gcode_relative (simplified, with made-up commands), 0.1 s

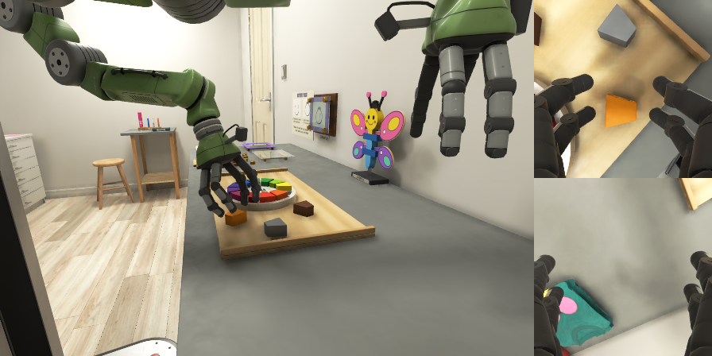R 523 -408 218, 0 0 -100, 66 75 0, 126, tips 18 -74 147, 18 74 147, -18 74 147, -18 -74 147. L 361 -98 57, 22 -38 -90, -86 -50 0, 57, tips 18 36 147, 18 -37 147, -18 -37 146, -18 37 146. Base. Camera 195 -614 258, 40 88 -27, 91 -42 -2

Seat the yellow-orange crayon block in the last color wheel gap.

T2 G91 G1 X0.2 Y-0.3 Z-4.7 A0.0 B0.0 C0.0 S35.6
T2 M100 (thumb) 0.0 -2.9 0.1
T2 M100 (index) 0.0 2.6 0.0
T2 M100 (middle) 0.0 2.6 0.0
T2 M100 (ring) 0.0 -2.6 0.0
